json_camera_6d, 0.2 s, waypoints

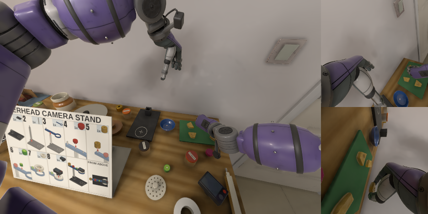R 248 87 581, 54 4 84, -75 -42 50, 13, tips 15 27 124, 15 65 125, 6 44 68, -10 41 60. L 43 -139 420, 0 77 64, -57 53 -63, 96, tips 15 12 123, 21 -106 124, 4 -106 125, -13 -107 122. Base. Head 20 40. Camera 1299, 0 -77 -64
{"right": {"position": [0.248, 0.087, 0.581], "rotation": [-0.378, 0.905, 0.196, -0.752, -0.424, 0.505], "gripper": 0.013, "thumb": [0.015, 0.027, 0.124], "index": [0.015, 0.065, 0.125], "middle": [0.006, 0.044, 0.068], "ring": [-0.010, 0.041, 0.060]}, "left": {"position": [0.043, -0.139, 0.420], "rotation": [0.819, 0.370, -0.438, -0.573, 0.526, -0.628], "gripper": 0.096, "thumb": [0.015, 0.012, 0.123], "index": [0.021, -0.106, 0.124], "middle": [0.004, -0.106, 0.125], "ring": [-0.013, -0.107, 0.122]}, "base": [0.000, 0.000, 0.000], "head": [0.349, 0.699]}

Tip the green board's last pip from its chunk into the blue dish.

{"right": {"position": [0.248, 0.088, 0.581], "rotation": [-0.379, 0.904, 0.196, -0.752, -0.424, 0.505], "gripper": 0.000, "thumb": [0.016, 0.032, 0.123], "index": [0.015, 0.060, 0.124], "middle": [0.006, 0.044, 0.066], "ring": [-0.010, 0.041, 0.059]}, "left": {"position": [0.043, -0.140, 0.419], "rotation": [0.817, 0.382, -0.431, -0.576, 0.531, -0.622], "gripper": 0.096, "thumb": [0.015, 0.012, 0.123], "index": [0.021, -0.106, 0.124], "middle": [0.004, -0.106, 0.125], "ring": [-0.013, -0.107, 0.122]}, "base": [-0.001, 0.000, 0.000], "head": [0.348, 0.699]}
